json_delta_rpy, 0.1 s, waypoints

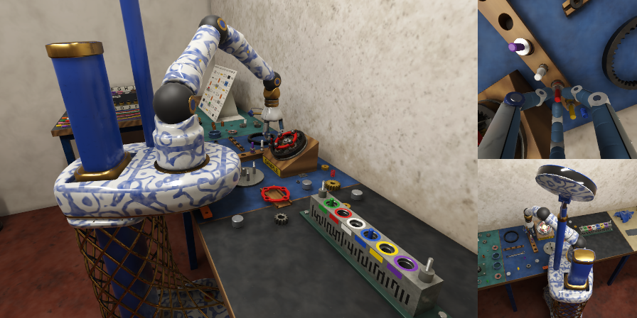R 375 420 70, 0 0 -100, 67 74 -1, 17, tips 0 -17 146, 15 8 145, -14 8 145. Base. Camera 219 -753 509, 1 91 -41, 100 -2 -4

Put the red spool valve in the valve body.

{"arm": {"position": {"x": 0.0, "y": -0.1, "z": 0.4}, "grip": 0.07, "thumb": {"thumb_x": 0.0, "thumb_y": 4.8, "thumb_z": 1.1}, "index": {"index_x": -2.5, "index_y": -0.6, "index_z": 1.7}, "middle": {"middle_x": 2.6, "middle_y": -1.9, "middle_z": 1.7}}, "base": {"forward": 0.3, "left": -0.3, "turn_left": 0.0}}
